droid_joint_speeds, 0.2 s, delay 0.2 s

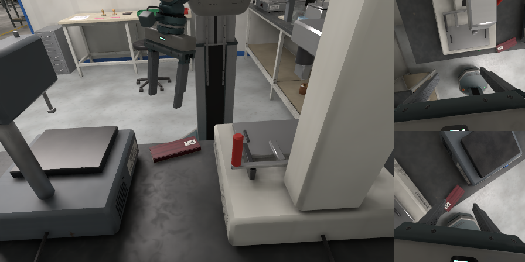R joints 95 32 -105 97 -96 86 -74, 641 -211 188, 5 -19 -98, -66 -75 11, 84. L joints 102 36 -87 100 -79 98 -114, 601 175 365, 0 0 -100, 0 -100 0, 128. Torso joints 782. Camera 1208 -134 474, -81 1 -58, 4 100 -4

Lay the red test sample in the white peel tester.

[-0.27, -0.35, -0.09, -0.21, -0.28, 0.06, 1.06, 0.34, 0.00, 0.00, 0.00, 0.00, 0.00, 0.00, 0.00, 0.00, 0.000]
